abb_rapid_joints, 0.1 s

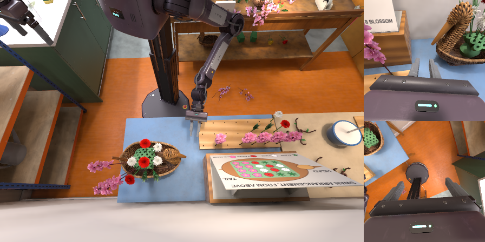R joints -18 146 48 112 -79 54 151, 401 -191 536, 0 -1 -100, 0 -100 1, 110. L joints -50 40 4 112 20 -13 40, 393 436 125, 85 23 -47, 23 -97 -6, 24. Torso joints 921. Base. Camera 659 493 960, -34 -16 -92, -39 92 -2
T_ROB_R: MoveAbsJ [-17.6,146.3,48.2,112.0,-78.7,53.6,151.2], vmax, fine, tool0;
T_ROB_R: g_MoveTo 110.0;
T_ROB_L: MoveAbsJ [-50.0,40.0,4.5,111.6,20.1,-13.3,40.4], vmax, fine, tool0;
T_ROB_L: g_MoveTo 24.4;
Set_torso [921.0];
Set_base [0.0,0.0,0.0];

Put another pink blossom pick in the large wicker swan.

T_ROB_R: MoveAbsJ [-17.5,146.3,48.2,112.0,-78.8,53.6,151.2], vmax, fine, tool0;
T_ROB_L: MoveAbsJ [-50.7,38.4,7.2,105.8,19.5,-10.5,44.4], vmax, fine, tool0;
